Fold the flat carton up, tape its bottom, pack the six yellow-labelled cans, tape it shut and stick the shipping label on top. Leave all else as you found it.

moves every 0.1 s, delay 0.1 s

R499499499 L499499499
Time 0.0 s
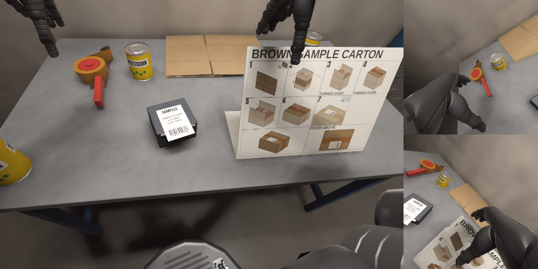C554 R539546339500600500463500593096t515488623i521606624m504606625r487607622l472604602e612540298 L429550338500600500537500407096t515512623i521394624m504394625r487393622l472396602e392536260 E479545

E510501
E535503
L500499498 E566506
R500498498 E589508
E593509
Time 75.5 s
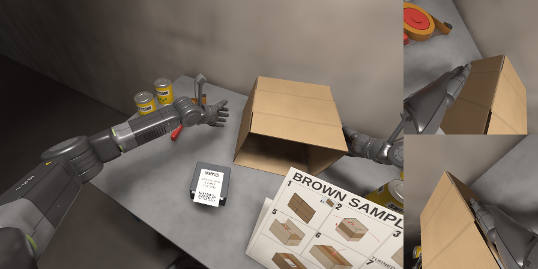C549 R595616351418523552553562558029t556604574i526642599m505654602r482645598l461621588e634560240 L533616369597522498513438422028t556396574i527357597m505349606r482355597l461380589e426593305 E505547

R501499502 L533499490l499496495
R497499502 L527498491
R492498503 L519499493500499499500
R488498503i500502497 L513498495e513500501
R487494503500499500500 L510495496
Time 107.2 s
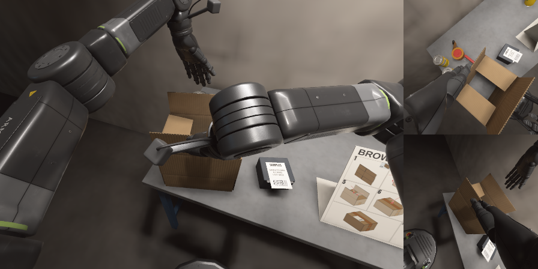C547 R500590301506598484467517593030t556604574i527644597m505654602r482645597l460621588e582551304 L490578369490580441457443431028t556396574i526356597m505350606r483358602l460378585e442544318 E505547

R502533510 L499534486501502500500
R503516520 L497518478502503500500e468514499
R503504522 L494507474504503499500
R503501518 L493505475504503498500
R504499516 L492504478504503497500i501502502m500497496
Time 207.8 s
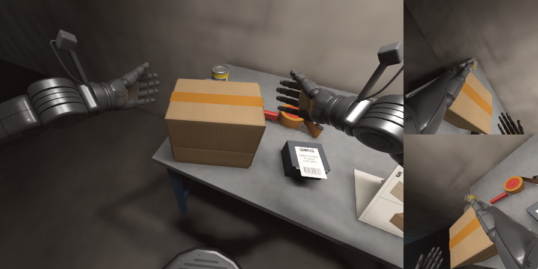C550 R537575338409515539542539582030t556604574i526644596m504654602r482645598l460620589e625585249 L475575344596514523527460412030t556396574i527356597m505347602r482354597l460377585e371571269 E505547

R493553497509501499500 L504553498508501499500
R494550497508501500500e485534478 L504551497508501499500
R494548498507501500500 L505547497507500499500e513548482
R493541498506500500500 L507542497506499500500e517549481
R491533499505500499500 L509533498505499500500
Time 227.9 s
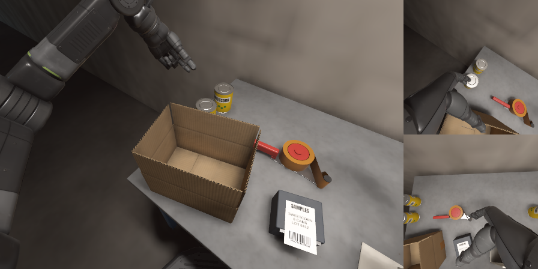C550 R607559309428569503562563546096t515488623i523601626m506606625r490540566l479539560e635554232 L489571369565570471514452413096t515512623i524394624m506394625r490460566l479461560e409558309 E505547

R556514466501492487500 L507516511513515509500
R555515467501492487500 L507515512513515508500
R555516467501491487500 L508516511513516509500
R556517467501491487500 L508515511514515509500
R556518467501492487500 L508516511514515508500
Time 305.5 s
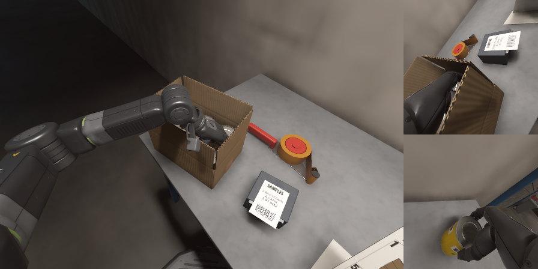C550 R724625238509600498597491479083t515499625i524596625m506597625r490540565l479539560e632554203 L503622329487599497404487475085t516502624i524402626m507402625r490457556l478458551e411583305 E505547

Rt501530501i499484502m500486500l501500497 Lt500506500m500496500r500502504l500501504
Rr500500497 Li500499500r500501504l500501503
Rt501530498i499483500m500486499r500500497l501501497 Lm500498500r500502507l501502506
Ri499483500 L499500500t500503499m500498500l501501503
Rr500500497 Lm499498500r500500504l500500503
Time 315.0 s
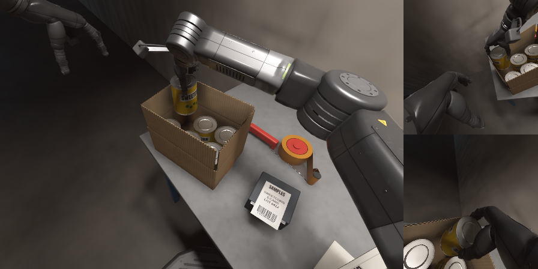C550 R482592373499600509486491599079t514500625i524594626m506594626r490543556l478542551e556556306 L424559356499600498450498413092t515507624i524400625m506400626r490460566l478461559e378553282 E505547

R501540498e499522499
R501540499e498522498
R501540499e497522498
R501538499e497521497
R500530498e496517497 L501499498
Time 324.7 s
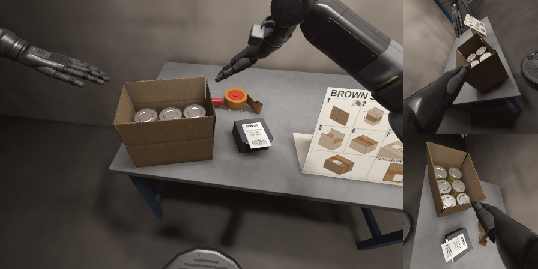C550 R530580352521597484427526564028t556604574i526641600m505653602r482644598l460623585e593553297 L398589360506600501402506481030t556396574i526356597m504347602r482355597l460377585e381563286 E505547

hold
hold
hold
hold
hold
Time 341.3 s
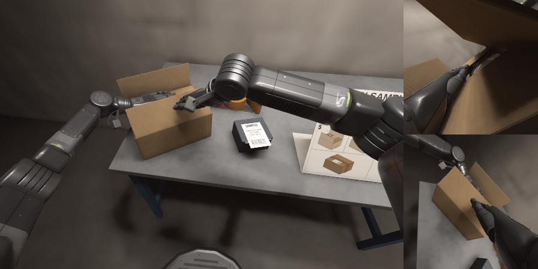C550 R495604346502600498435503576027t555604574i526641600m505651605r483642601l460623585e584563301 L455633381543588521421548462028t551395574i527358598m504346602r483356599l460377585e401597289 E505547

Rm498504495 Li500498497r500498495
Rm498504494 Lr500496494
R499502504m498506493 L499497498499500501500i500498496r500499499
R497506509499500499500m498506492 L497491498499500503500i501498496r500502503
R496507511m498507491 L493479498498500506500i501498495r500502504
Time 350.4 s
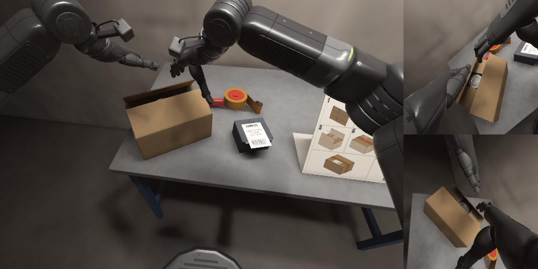C550 R490580354503600497435504576096t517465609i521630607m504630608r487631604l469624585e575549304 L452579353505599488471490405028t555396574i527359600m505347602r482355597l460377585e385559291 E505547

B513506497
B526513494
B539519492
B548524490
B554527489
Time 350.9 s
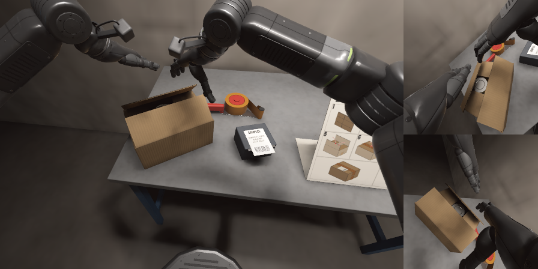C550 R490580355503600497435504576096t515464607i521630607m504630608r487631604l470624585e574549305 L452579354505599488471490405029t555396574i527359600m505347602r482355597l460377585e385560293 E505547

B555528488
B552526489
B543522491
B532516493
B519509495
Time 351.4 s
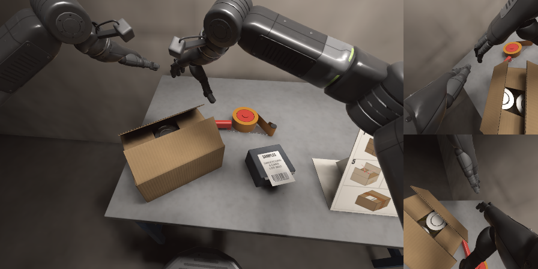C550 R491581353503600496435505576096t515464607i521630607m504630608r487631604l470624585e576549302 L452579352505599487471489405029t555396574i527359600m505347602r482355597l460377585e386559289 E505547

hold
hold
hold
hold
hold
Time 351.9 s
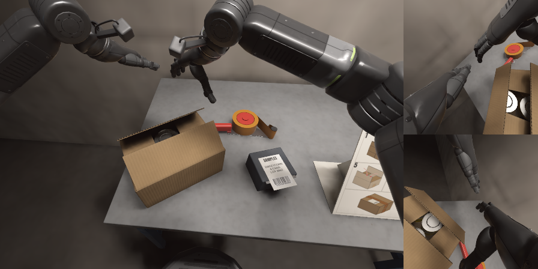C550 R490580354503600497435504576096t515464607i521630607m504630608r487631604l470624585e574549305 L452578353505599488471490405029t555396574i527359600m505347602r482355597l460377585e385559292 E505547

hold
hold
hold
R521503508501498500500t500502502i500498502m500498502r500498502l501497503 L510498495495496496500
R541509519501496501500t500505505i500495505m500495505r500495504l502495506 L518499494489491491500
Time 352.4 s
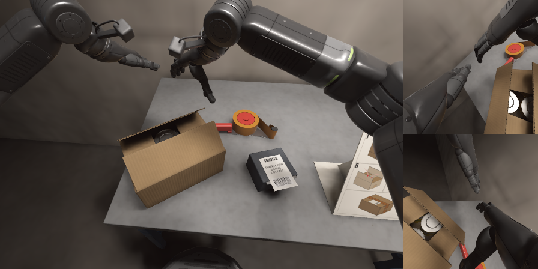C550 R492581355503600497435504575096t515464607i521630607m504630608r487630605l470623586e576550304 L453579353506599486472489405029t555396574i527359600m505347602r482355597l460377585e386559292 E505547

R556514527500495501500l502495506 L525501494486489488500
R556514527501495502500i500495504m500495504r500496504 L525501494486489488500
R554513526501495501500t500503502i500494504m500494504r500496504l500499501 L523500492486489488500
R552512524501495501500t500503502r500496504 L522499491485489488500
R552511524501495501500t500503502r500496503e516507492 L523499491486489488500
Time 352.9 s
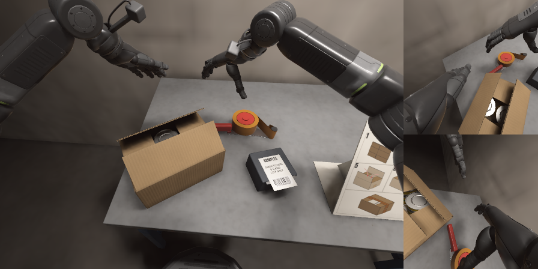C550 R518588368501600498428502570096t515470612i521621614m504621615r487623611l472617593e588557299 L465579349531589467486470406029t555396574i527359600m505347602r482355597l460377585e391562296 E505547

R554512525501495501500t500503502i500499501 L524501492486489488500
R555513526501495501500t499500500 L524501492486489489500
R551513524501495501500t500504502i500497502m500498501 L522501492486489489500
R533508515t499500500i500499500m500501500 L514500494491493493500
R513502505t500504502i500498501m500499500 L506500497496497497500
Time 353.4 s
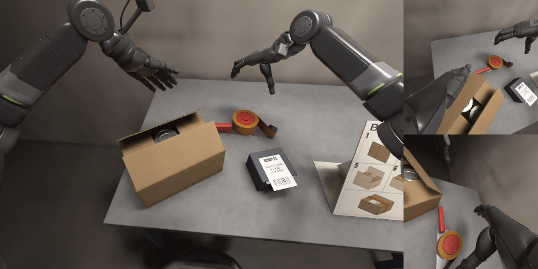C550 R541594380499600499423500564096t515474615i521618616m504620617r487621613l472617593e592560297 L476579345552573456495451413029t555396574i527359600m505347602r482355597l460377585e394566298 E505547

R501499499t500499500i500502499m500501500
hold
hold
L500499499
hold
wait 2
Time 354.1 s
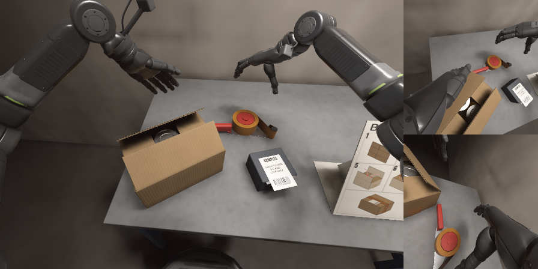C550 R542594380500600500423500564096t515474615i521620615m504621616r487621613l472617593e592560297 L476579345552573456495451413029t555396574i527359600m505347602r482355597l460377585e394566298 E505547

L498519501
L497540504
L496555505
L496551505e494521489
L498545501e495516491
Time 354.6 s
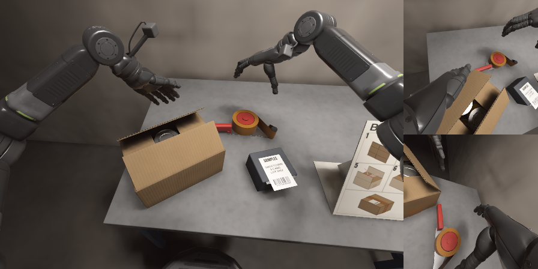C550 R542594380500600500423500564096t515473615i521620615m504621616r487621613l472617593e592560297 L475597347552572455494450413029t555396574i527359600m505347602r482355597l460377585e393574295 E505547

L500536498
L503529495
L503524494
L505515490
L508507485500501500500
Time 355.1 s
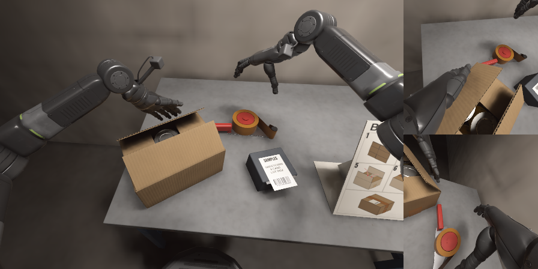C550 R542594380500600500423500564096t515473615i521620615m504621616r487621613l472617593e592560297 L476611345552572455494451413029t555396574i527359600m505347602r482355597l460377585e391579292 E505547

L510500481500504500500
L512499479500508500500i500498498
L514499476500511500500i501500500
L516499474499513499500i503502503
L512499479499510499500i504503504
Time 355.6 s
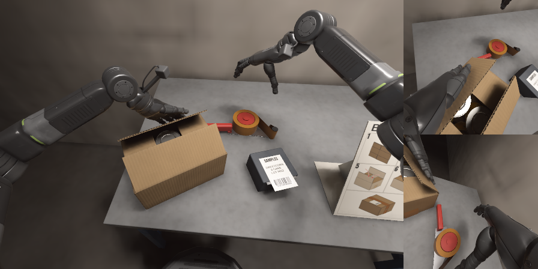C550 R542594380500600500423500564096t515473615i521620615m504621616r487621613l472617593e592560296 L480612337547573451485451414033t555396574i525352591m505346601r482355597l460377584e392580291 E505547

L506499487499505500500i503504504
Li503504505l500501501
Li503505505
Li503505505m499501502
L504500491499503500500i502505505l500501501
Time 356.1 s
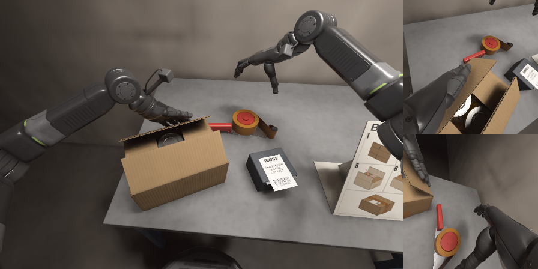C550 R542594380500600500423500564096t515473615i521620615m504621616r487621613l472617593e592560296 L481612335545573449482452414032t555396574i527353592m505346601r482355597l460377585e392580291 E505547

L507500484499506500500i502506505m499502502l500501501
L511500478499509500500i502505505
R501498498 L512500475499509500500i502505504l500501501
L511499475498509500500i501507507
L510499476498509500500i500509509
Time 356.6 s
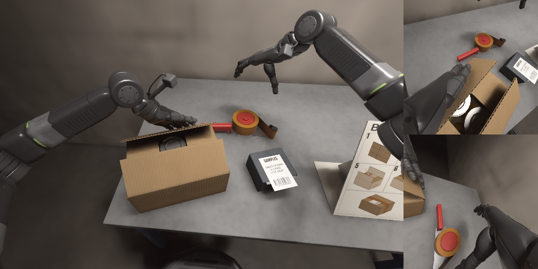C550 R542594380500600500423500564096t515473615i521620615m504621616r487621613l472617593e592560296 L484612328540573445473452416031t555396574i528353592m504347602r482355597l460376584e393581292 E505547

L508500480498508500500i500508508
L505500486i500508509l500502503
Lm500501501l500502503
Li499507509
hold
R500500498 L501500496i499508509m500499499l500502502
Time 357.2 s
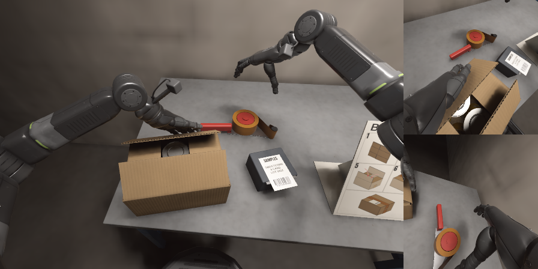C550 R542594380500600500423500564096t515473615i521620615m504621616r487621613l472617593e592560296 L486612324536573442468452418030t555396574i528355594m504348603r482355597l460376584e393581292 E505547

R501507499 L500498504i498508509
R501516500 L498494513i498508509l500502502
R501526501 L497479516i498506507
R500532501 L498462513i499504504l500499499e505481512
R500536500500499500500 L500447506i500497497
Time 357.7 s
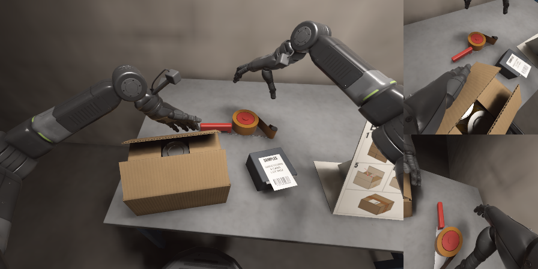C550 R542601381500600500423500564096t515473615i521620615m504621616r487621613l472617593e592563297 L485607329536573441468451419027t555396574i526362602m504347602r482355597l460379587e395580294 E505547

R500537499e498515498 L501441499i501495495
R500536499 L501439495
R501534498 L501442495i500497497
R500522499 L501461497
L500483498
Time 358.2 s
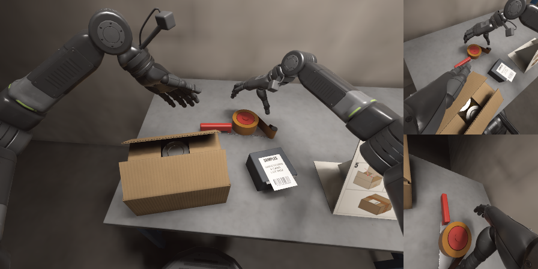C550 R542620381500600499423500563096t515473615i521620615m504621616r487621613l472617593e590572296 L485578329536573441468451419030t555396574i527357597m504347602r482355597l460377585e398566301 E505547

hold
hold
hold
hold
R500520499
R500540499
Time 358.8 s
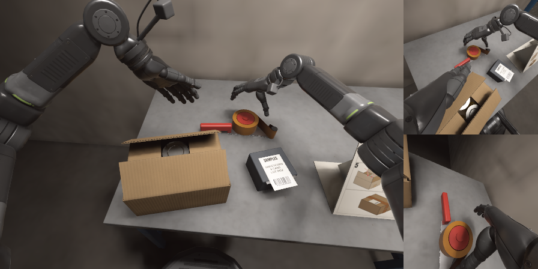C550 R542620381500600500423500563096t515473615i521620615m504621616r487621613l472617593e590573296 L485578329536572441468450419030t555396574i527357597m504347602r482355597l460377585e398565301 E505547

R500550498
R500540499
R500530499
R500522499
R500510499
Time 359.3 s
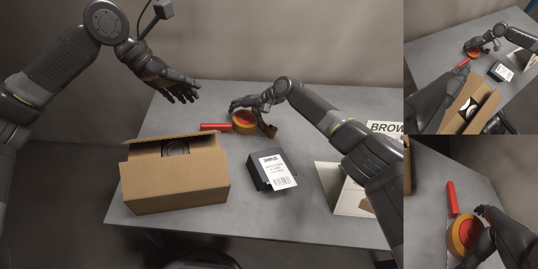C550 R542639381500600499423500563096t515473615i521620615m504621616r487621613l472617593e586581295 L485578329536572441468450419030t555396574i527357597m504347602r482355597l460377585e398566301 E505547

hold
hold
hold
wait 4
Rt500504503i500495504m500495504r500495504l500495505
Rt500505503
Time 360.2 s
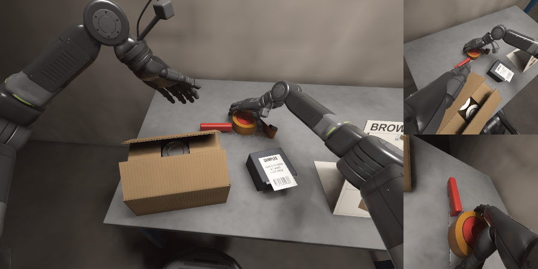C550 R542642381500600500423500563096t515474615i521620616m504620617r487620613l472616593e585583295 L485578329536572441468450419030t555396574i527357597m504347602r482355597l460377585e398566301 E505547

Ri500494504m500495504r500495504l500495504
Rt500503501i500493504m500494503r500494504l500495503
Ri500493503m500494503r500493503l500495503
Rt500502501i500499500m500494503r500493503l500495504
Rt500503502m500495503r500494503l500495504
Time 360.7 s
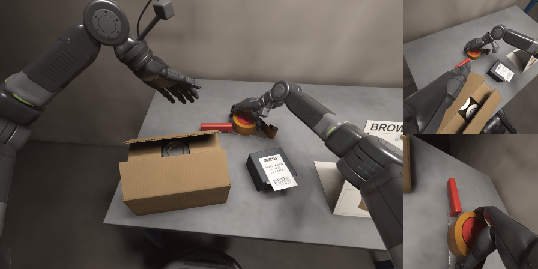C550 R542642381500600500423500563096t515480618i521611621m504610623r488610620l472607600e585583295 L485578329536572441468450419030t555396574i527357597m504347602r482355597l460377585e398566301 E505547

Rt500503502m500495502r500496502
R500499499t500505503m500495502r500496501l501496503
Rt500506503i500501500m500495501r500495500l501497502
Rt500506502i500499500m500499500r500499500l500501500
Rt501517504i500493503m500496501r500502500
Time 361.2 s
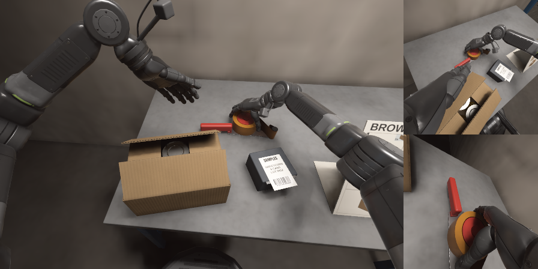C550 R542642381500600500423500563096t515482621i521614619m504607625r488603621l472602604e585583295 L485578329536572441468450419030t555396574i527357597m504347602r482355597l460377585e398566301 E505547

Rt501528505i499487504m500491501r500502500
Rt500529504i499486504m500488501
Ri499484505m500485501
Rm500484502r500499500l500499501
Ri500484505m500483502r500498500
Rr500495501
hold
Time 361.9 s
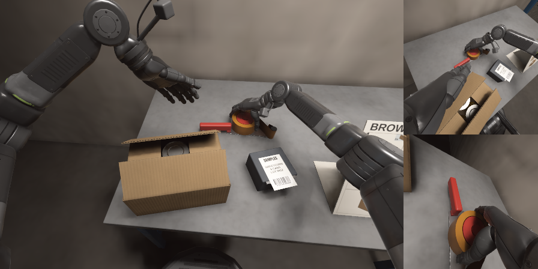C550 R542642381499600500423500563096t516491623i521613619m504609625r487606621l472603603e585583295 L485578329536572441468450419030t555396574i527357597m504347602r482355597l460377585e398566301 E505547

hold
Rt498523502r500490502l500492504
Rl497490505
Rl497491504
Rl496493503
Rl496493502
Rt497523502l498492503
